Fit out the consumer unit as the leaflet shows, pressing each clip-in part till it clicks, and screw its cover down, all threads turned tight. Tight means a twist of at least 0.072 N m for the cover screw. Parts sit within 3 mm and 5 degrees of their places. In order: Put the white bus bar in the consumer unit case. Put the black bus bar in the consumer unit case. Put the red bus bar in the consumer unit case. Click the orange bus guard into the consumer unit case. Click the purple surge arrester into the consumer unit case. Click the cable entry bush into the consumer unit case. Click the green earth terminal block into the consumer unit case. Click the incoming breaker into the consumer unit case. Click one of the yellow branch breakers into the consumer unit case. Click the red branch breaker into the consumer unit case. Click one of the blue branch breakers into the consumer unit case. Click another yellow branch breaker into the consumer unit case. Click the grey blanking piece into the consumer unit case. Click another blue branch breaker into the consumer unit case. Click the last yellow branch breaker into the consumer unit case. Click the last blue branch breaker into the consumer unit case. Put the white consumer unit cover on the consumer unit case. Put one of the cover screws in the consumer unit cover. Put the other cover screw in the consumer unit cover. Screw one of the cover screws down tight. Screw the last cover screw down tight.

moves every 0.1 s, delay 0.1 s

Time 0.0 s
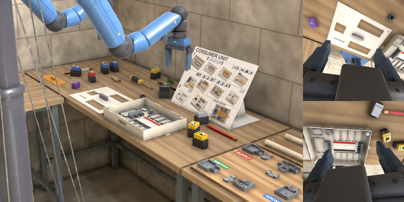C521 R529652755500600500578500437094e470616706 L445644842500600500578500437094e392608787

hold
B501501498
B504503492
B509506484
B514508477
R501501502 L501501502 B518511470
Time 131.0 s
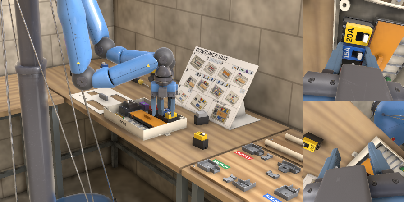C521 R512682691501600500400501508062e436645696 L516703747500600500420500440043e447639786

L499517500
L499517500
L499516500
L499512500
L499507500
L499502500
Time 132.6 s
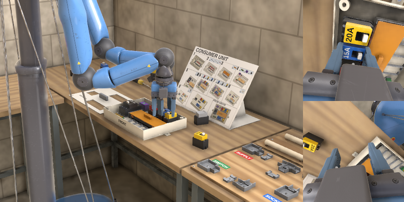C521 R513682691500600500400500508062e436646696 L516702747501600500420500440056e446639787

L499500500
L500499500
L501486501
L500473507
L498473528500498500500
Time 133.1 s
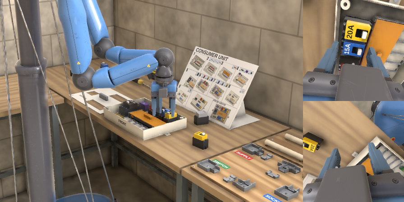C521 R513682691500600500400500508062e436646696 L516696748501600500420500440062e445640788

L496480550500497500500
L495489562500497501500
L496497566501497501500
L496500567501496500500
L496501566501496500500
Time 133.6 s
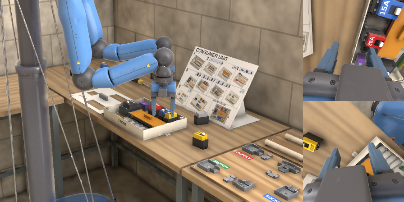C521 R512682691500600500400500508062e436646696 L513690781500600499424500435062e436644799

L496501566501496500500
L496500566501497500500
L496500567501497500500
L496501567501496500500
L496501567500496500500
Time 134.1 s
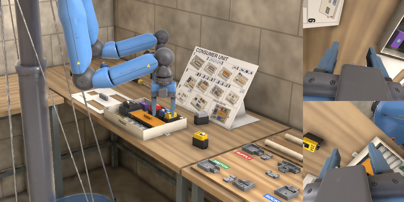C521 R512682691500600500400500508062e436646696 L511690817500600500428500430062e433644806

L496500567500496500500
L496500567501496500500
L496500567502497500500
L496500567501497500500
L496500567501496500500
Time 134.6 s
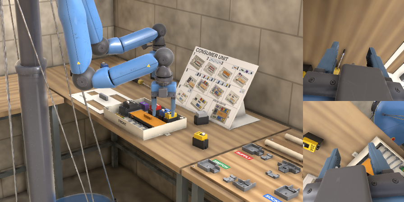C521 R512682691500600500400500508062e436646696 L509690853501600499433500426062e439642816

L496500568501496500500
L496500567501496501500
L496500567501497500500
L496500567501497500500
L496500566501496500500
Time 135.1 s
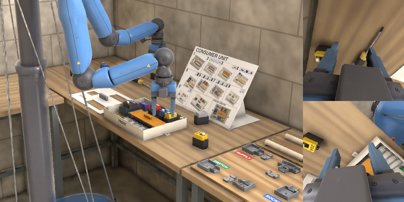C521 R512682691500600500400500508062e436646696 L506690890500600499438500421062e448634835

L496501562501496500500
L496506545
L498509526501499500500
L499506511
L500501503
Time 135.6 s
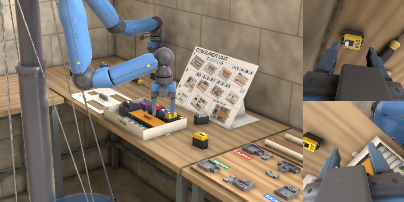C521 R512682691500600500400500508062e436646696 L505693911500600500442500419062e454624850

hold
hold
L500512500
L500524500
L500525500
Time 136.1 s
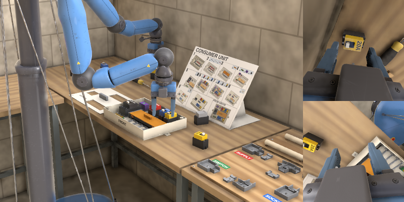C521 R512682691500600500400500508062e436646696 L505699911500600500442500419062e455623851

L500520500
L500512499
L500503500
hold
hold
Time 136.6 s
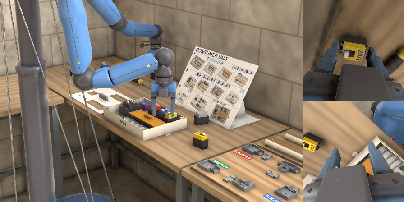C521 R512682691500600500400500508062e436646696 L505704911500600500442500419062e456621852

L500500500500499500460
L500500500500499500460
L500500500500500500460
hold
L500499500500500500460
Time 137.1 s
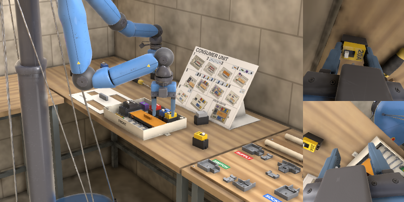C521 R513682691500600500400500508062e436646696 L505705911500600500442500419043e456621852

L500499500500500500490
L500499500500500500490
L500498500499500500490
L500495500
L499485500
L499472499
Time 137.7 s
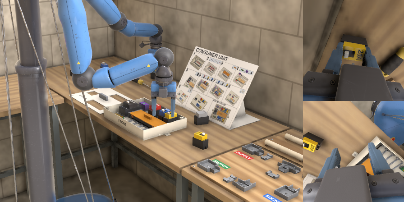C521 R513682691500600500400500508062e436646696 L505703911500600499442500418043e455622852

L500457496500499500500
L500450489500496500500
L501462469500485500500
L502479447500473500500
L502491437500467500500
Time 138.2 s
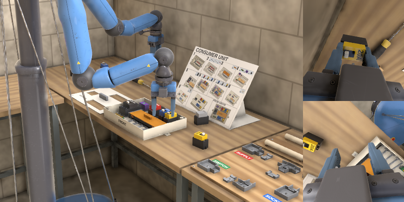C521 R512682691500600500400500508062e436646696 L505682901501600500456501410043e450632840

L502498435499465500500
L501501434499465500500
L501501434499465500500
L502501435499465500500
L502501435499465500500
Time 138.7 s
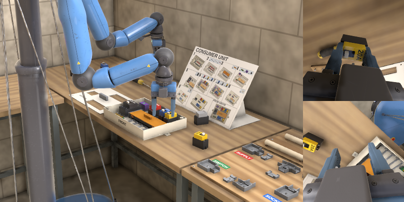C521 R512682691500600500400500508062e436646696 L506681865501600501521501402043e441641820

L502501434499465500500
L502501434499465500500
L502500434499465500500
L502500434499465500500
L502501435499465500500
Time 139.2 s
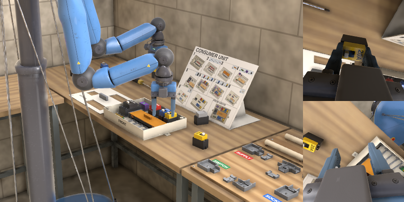C521 R512682691500600500400500508062e436646696 L508681829500600501577501436043e433644808

L501501435499465500500
L502500435499465500500
L502501434499465500500
L502501434500465500500
L502500434500464499500
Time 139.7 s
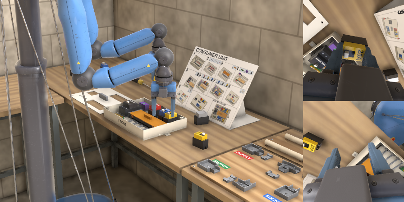C521 R512682691500600500400500508062e436646696 L508681793499600501600501497043e433644801

L502500434499464499500
L502502435499466500500
L502509443499472500500
L502518454499479500500
L501527473499488500500
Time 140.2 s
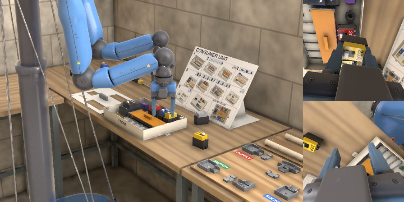C521 R512682691500600500400500508062e436646696 L510684760499600501584500554043e440642792

L500533489
L500532497
L500526500
L500515500
hold
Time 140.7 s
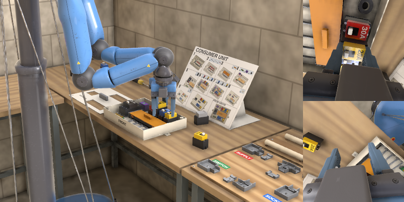C521 R512682691500600500400500508062e436646696 L510699755499600500580501560043e439642792

hold
hold
L500500500498500502500
L501502501497500504500
L502504501
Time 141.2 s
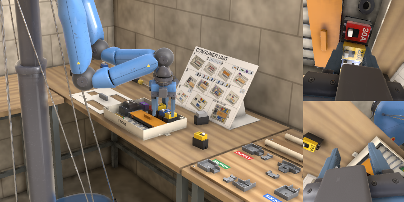C521 R512682691500600500400500508062e436646696 L510700755497600498580503560043e440642792

L501506500
L500506499
L499506499501500498500
L499507499502500497500
L499510499502500497500
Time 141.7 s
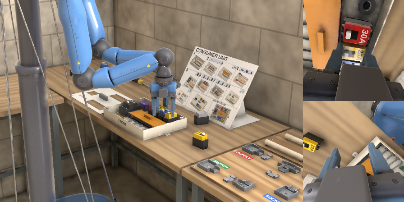C521 R512682691500600500400500508062e436646696 L510703755498600499580503560043e440642792

L499513500501500498500
R502501500 L499516500
hold
hold
L500510500
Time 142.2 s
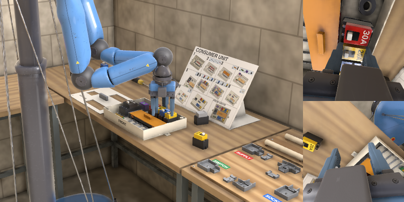C521 R512682691501600500400501508062e436645696 L510703755500600500580500560043e440642792

L500505500
L500500500
L500497499
L500496499
hold
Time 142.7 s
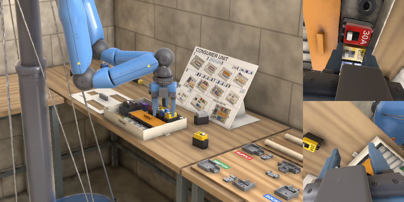C521 R513682691500600500400500508062e436646696 L510703755500600500580500560043e439642792

hold
hold
L500496499500500500519
hold
hold
hold
